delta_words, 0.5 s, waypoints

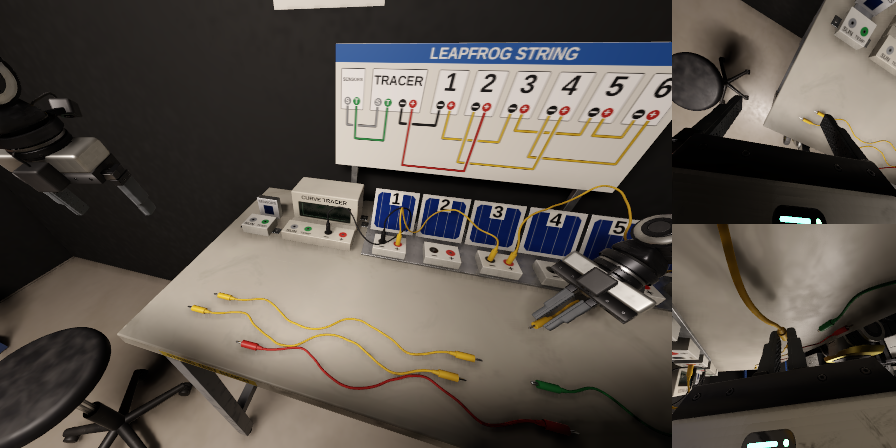R 383 393 235, -61 77 -18, 33 5 -94, 11. L -390 220 343, 0 97 26, 100 0 0, 110. Base. Head 0 37. Camera 439, 0 60 80, 100 0 0

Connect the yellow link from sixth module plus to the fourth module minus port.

R right 32 up 37 away 26 tipaway 20 ccw 14 tipright 19 close 11 B500500500
